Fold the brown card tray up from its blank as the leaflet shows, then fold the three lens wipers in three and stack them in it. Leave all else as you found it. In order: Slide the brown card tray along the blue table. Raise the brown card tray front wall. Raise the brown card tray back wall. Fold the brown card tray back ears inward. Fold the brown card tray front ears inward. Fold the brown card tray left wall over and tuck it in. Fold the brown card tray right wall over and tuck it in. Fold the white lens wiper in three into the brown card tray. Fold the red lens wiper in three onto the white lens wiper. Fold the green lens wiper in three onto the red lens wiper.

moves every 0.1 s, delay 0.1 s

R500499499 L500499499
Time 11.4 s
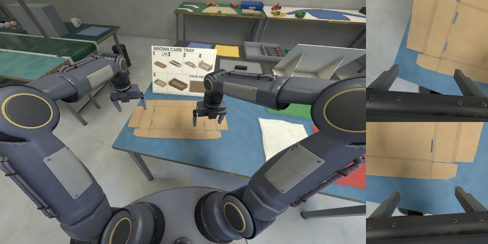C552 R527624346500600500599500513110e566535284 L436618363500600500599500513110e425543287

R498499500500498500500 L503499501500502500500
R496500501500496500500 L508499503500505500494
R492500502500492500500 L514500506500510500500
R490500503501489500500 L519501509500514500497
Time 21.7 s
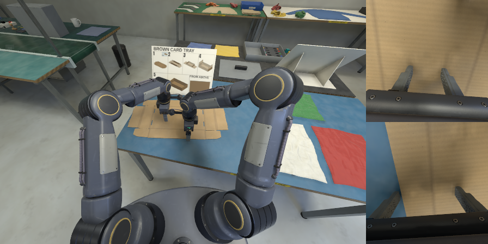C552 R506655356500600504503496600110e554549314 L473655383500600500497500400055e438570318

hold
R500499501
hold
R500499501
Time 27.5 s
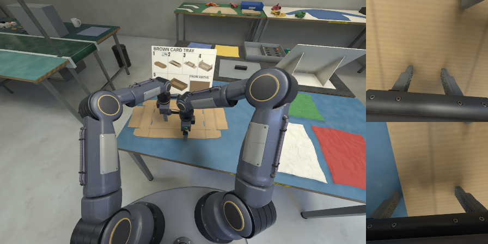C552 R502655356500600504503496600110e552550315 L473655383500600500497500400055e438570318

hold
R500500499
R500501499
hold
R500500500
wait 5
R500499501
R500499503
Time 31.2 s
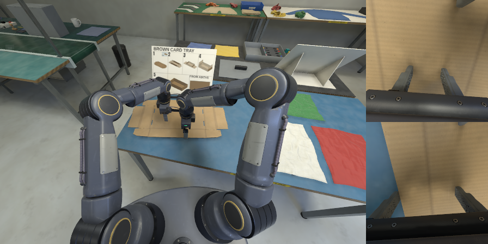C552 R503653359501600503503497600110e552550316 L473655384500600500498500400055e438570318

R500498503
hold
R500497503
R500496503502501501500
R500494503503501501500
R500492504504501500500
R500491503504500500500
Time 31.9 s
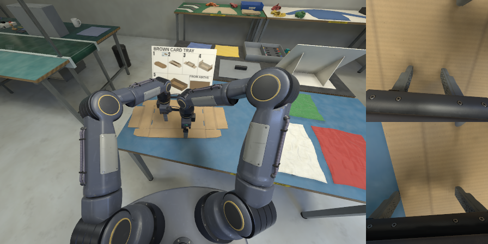C552 R503652360500600506503494600110e553550315 L473655384500600500498500400054e438570318

R500492501504500500500
R500491502505500500500
R500491503505500500500
R500490505505500500500
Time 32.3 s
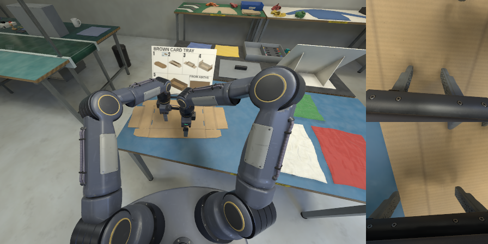C552 R503648361500599512503488599110e553547312 L473655383500600500498500400054e438570318

R500491505505500500500
R500491505505500499500
R500491505505500499500
R500491506505500500500
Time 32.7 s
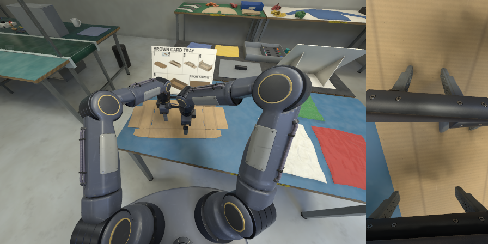C552 R503645363501598519503481598110e553545310 L473655383500600500498500400054e438570318

R500492507505500500500
R501492507504500500500
R500492507503500500500
R500494505502500500500
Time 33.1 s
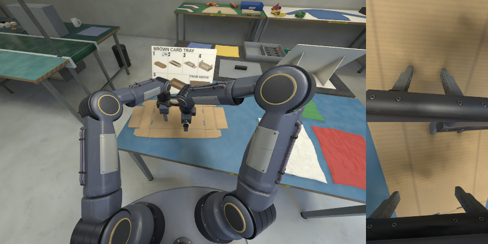C552 R503641366500597525503475597110e553544308 L473655383500600500498500400054e438570318

R500497503
R500499501501500500500
hold
hold
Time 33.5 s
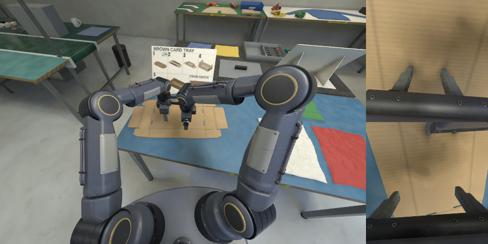C552 R503640367500596527503473596110e553544307 L473655383500600500498500400054e438570318

L499511497
L499508497
L499506497
L499505497
R500499498 L498504496
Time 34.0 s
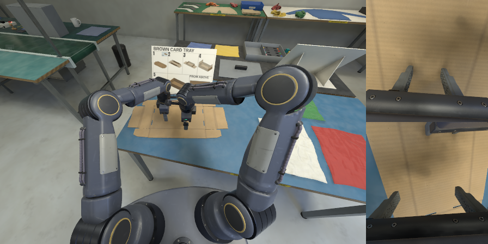C552 R503640367500596527503473596110e553544307 L473654383500600500498500400054e438570318

L495504494500500500500
L491504491500499500500
L487504489500498500500
L484504487500498500500
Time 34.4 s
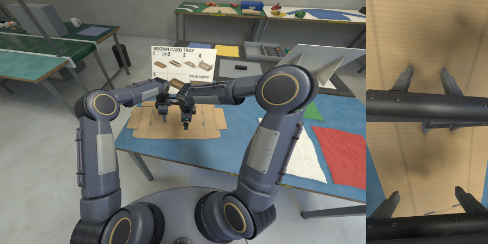C552 R503640367500596527503473596110e553543306 L471654381500600500499500400055e436568317

L483504487500498500500
L483504487500497501500
L484504486500497501500
L483504486500497500500
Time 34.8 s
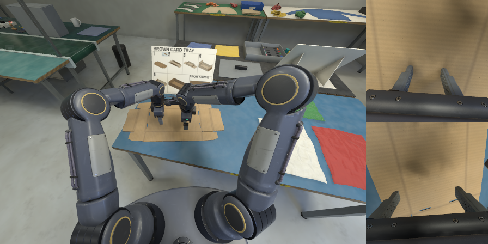C552 R503640367500596527503473596110e553543306 L465655376500600500502500400055e432565313

L483504486
L483505486500497500500
L483504486
L483504486499497501500
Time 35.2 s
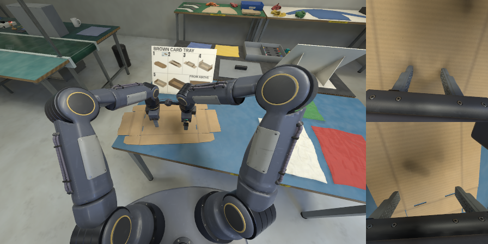C552 R503640367500596527503473596110e553543307 L459655372501600501506501400054e427561309

L483504486500497501500
L483504486500497500500
L483504486500497500500
L484504486
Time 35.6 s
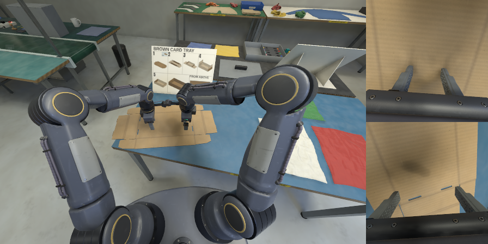C552 R503640367500596527503473596110e553543307 L453655367501600500509500400055e423558305

L483504486500497501500
L483504486500497501500
L483504486500497500500
L483504486500497500500
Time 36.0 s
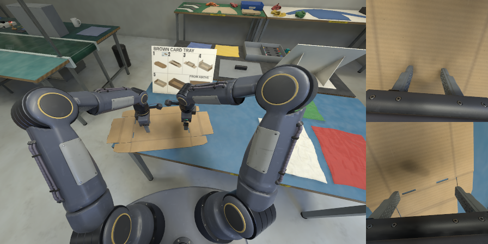C552 R503640367500596527503473596110e553543307 L447655362500600500513500401055e420555301

L483504486500497500500
L484504486500497501500
L483504486500497501500
L485504486
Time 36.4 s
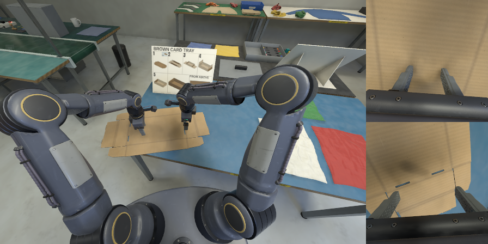C552 R503640367500596527503473596110e553543307 L441655357500600501517501401055e417553297

L485504488500498500500
L488504489500498500500
L491504492
L494504494
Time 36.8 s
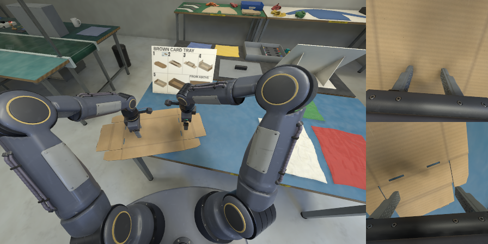C552 R503640367500596527503473596110e553544307 L437655353501600501519500402055e414551293

L496504496500499501500
hold
hold
R495500498499499500500 L497498497500500500500
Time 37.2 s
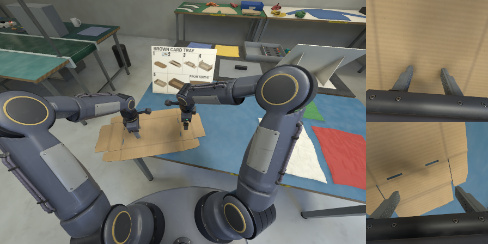C552 R503640367500596527503473596110e553544307 L436655353500600500520500402055e414550292

R488500497497498499493 L495493496500500500540
R480501495496497499500 L494487496501500500540
R476501494495496500488 L493485494503500501540
R475502494494495500500 L492487490505500501540
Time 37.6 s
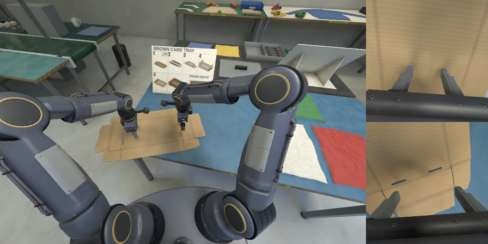C552 R497641365501597522500478597110e551545309 L434651351500600501520501402055e414549290

R474502494494495500483 L491491485506501501540
R473503493494495500500 L491494480507501501540
R474504493494496499496 L490495476508500502531
R475504493495496499500 L490495472508500502500
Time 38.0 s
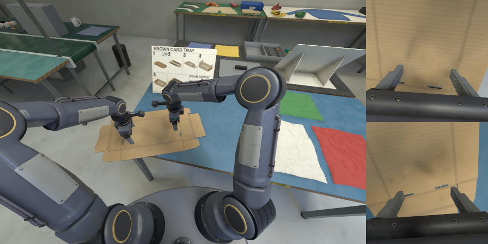C552 R487642363500599514493486599089e545548314 L430648345499600510519510402095e413544280

R474504493495495500495 L490495470508501502500
R475504494494495500500 L491496470507501501500
R475504494494495500495 L492496470507500501500
R474504494495496500500 L492496472507500501500
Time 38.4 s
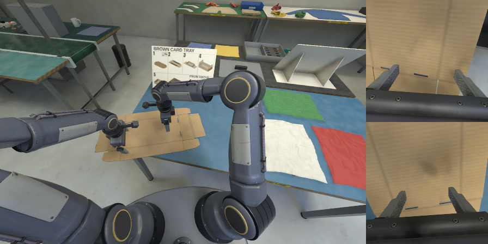C552 R476644361500600505486495599079e538553318 L426646333496598521518521404110e413538265

R475504494496497500500 L493497474507501502500
R474504494497498500500 L495498479507501502500
R472505494499499500495 L497498484507500501500
R470505494 L498499490506500501500
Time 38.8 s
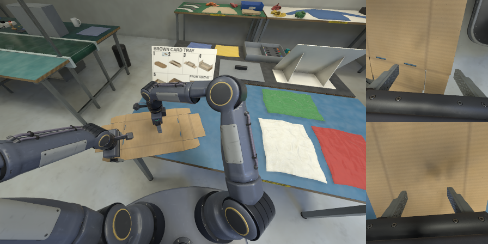C552 R465646358500600500482500598074e529559322 L423645323494595531517532407110e416535251

R471506494500500500497 L498502496504500501500
R473507495 L499510502
R478508496 L499517505501500500500
R486509497 L500520507
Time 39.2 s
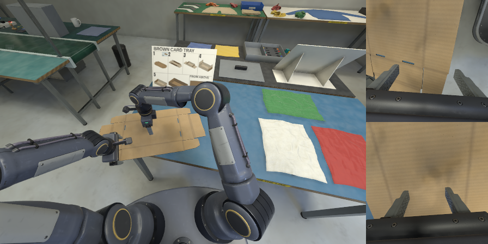C552 R453649356501600500482501598071e519564322 L423648323494593536517537408110e416535249

R492509498 L500519507
R497510499 L501516507
R499509499 L501512505
R501506499
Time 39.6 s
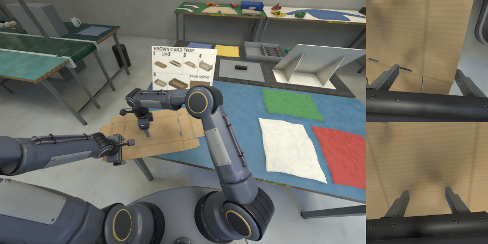C552 R450653356501600500482501598071e515567323 L422656325494593536517537409110e414537260

L500501501
hold
hold
L501499499
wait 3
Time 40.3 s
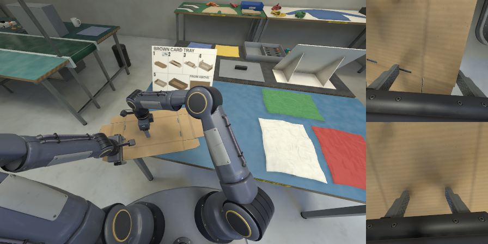C552 R449654356501600500482500598071e515567323 L422657326494593537517537409110e414537262

hold
R502501499
R502503499
R501506500
R500507500
R500509499
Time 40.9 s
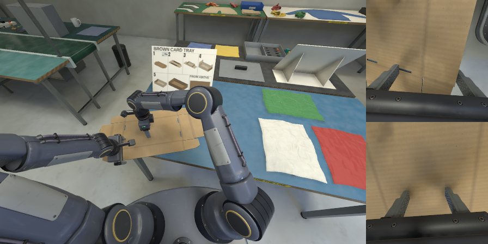C552 R450655356500600500482500598070e515568323 L422657326494593537517537409110e414537262

R501510499500500500500
R501511499
R501512499
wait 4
L501497502
L502495505
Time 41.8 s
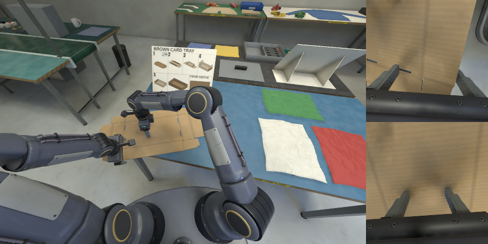C552 R449655356500600500482500598070e515568324 L422657326494593537517537409110e414537263

L501492504500501501500
L500490501
L500486501
L500485501
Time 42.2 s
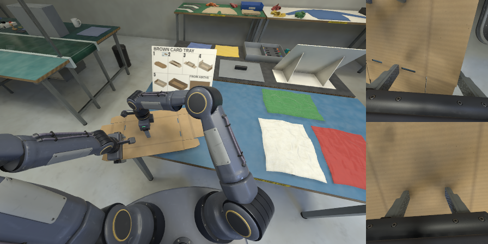C552 R449655356500600500482500598070e515568324 L422654328493593536516537408110e414537261

L500485502
L500485503
L500484505
L500484506
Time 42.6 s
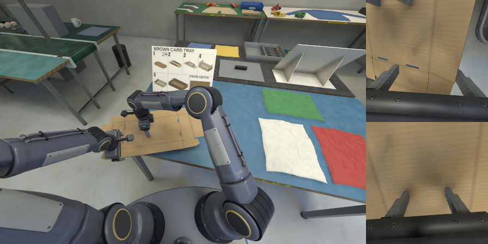C552 R449655357500600500483500599070e515568324 L422648328493593536516537408110e414536256

L500485507
L500486508
L499488509499500500500
L499490510497500499500
